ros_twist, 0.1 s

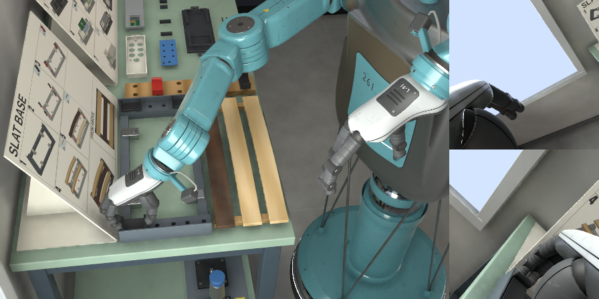R 702 -21 47, 0 0 -100, 94 -34 0, 41, tips 15 19 124, 20 75 125, 4 76 125. L 468 289 397, 0 0 -100, -100 0 0, 96, tips 15 12 123, 21 -106 124, 4 -106 125. Base. Camera 876 658 961, -33 -61 -72, -89 46 2

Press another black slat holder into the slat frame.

right_twist: {linear: {x: -0.006, y: -0.003, z: -0.050}, angular: {x: 0.00, y: 0.00, z: 0.00}}
right_gripper: {position: 0.026}
right_thumb: {thumb_x: 0.000, thumb_y: 0.000, thumb_z: 0.000}
right_index: {index_x: 0.000, index_y: 0.000, index_z: 0.000}
right_middle: {middle_x: 0.000, middle_y: 0.000, middle_z: 0.000}
left_twist: {linear: {x: 0.000, y: 0.000, z: 0.000}, angular: {x: 0.00, y: 0.00, z: 0.00}}
left_gripper: {position: 0.096}
left_thumb: {thumb_x: 0.000, thumb_y: 0.000, thumb_z: 0.000}
left_index: {index_x: 0.000, index_y: 0.000, index_z: 0.000}
left_middle: {middle_x: 0.000, middle_y: 0.000, middle_z: 0.000}
cmd_vel: {linear: {x: 0.000, y: 0.000}, angular: {z: 0.00}}
